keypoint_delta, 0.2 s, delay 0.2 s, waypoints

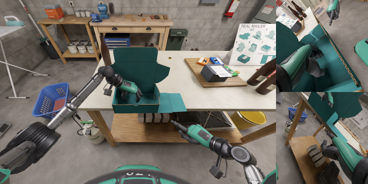R 237 543 180, -16 97 21, -56 -26 78, 0, tips 32 83 87, 27 143 97, 5 40 64, -10 38 59, -22 38 55. L -38 467 360, 0 100 1, -100 0 -5, 49, tips 15 -15 124, 21 -80 125, 4 -79 125, -12 -80 122, -27 -82 109. Base. Head 0 45. Camera 1384, 0 74 67, 100 0 0

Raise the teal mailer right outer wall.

R495512538500500501501500502t500500499i500499499m500500500r500500500l500500500 L501507500503500500494501500t500498500i500497500m499500500r500501500l500501500 B500500500
